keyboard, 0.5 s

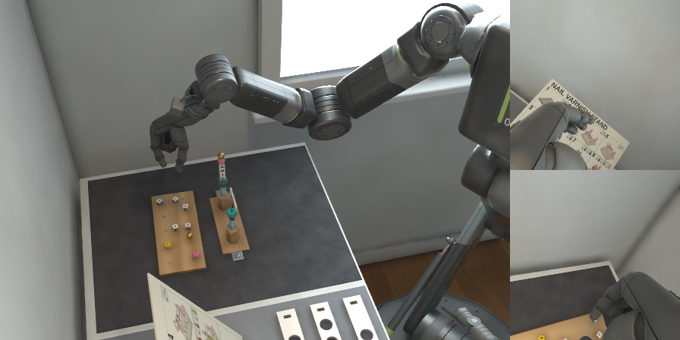R -177 887 905, -2 95 -31, -87 14 47, 11, tips 15 28 125, 15 65 125, 6 43 74, -10 40 66, -22 39 60. L 226 701 392, -64 18 75, 76 -1 65, 96, tips 15 12 123, 21 -106 124, 4 -106 125, -13 -107 122, -28 -104 102. Base. Camera 1088, 0 71 71, 100 0 0

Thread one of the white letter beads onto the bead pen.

R> a1 f17 s12 i8 e18 l3 x1
